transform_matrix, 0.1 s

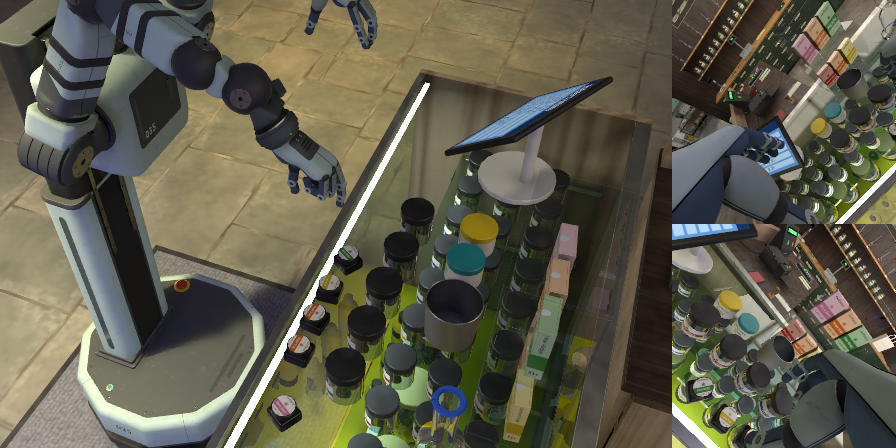R 542 -181 207, 0 0 -100, 100 -1 0, 41, tips 13 3 104, 13 77 105, 5 37 62, -9 34 55. L 488 35 347, -1 0 -100, -100 0 1, 81, tips 13 10 103, 18 -89 104, 3 -89 105, -11 -90 102. Camera 874 -913 975, -26 64 -72, 93 38 0
right matrix: 0.009 1.000 0.001 0.542 1.000 -0.009 -0.002 -0.181 -0.002 0.001 -1.000 0.207; gripper: 0.041; thumb: 0.013 0.003 0.104; index: 0.013 0.077 0.105; middle: 0.005 0.037 0.062; ring: -0.009 0.034 0.055
left matrix: 0.000 -1.000 -0.005 0.488 -1.000 0.000 0.000 0.035 0.000 0.005 -1.000 0.347; gripper: 0.081; thumb: 0.013 0.010 0.103; index: 0.018 -0.089 0.104; middle: 0.003 -0.089 0.105; ring: -0.011 -0.090 0.102

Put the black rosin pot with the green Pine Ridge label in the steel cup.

right matrix: 0.018 1.000 0.011 0.558 1.000 -0.018 -0.006 -0.153 -0.006 0.011 -1.000 0.166; gripper: 0.023; thumb: 0.013 0.018 0.104; index: 0.014 0.061 0.105; middle: 0.006 0.037 0.059; ring: -0.009 0.034 0.053
left matrix: -0.001 -1.000 -0.002 0.486 -1.000 0.001 0.001 0.034 -0.001 0.002 -1.000 0.348
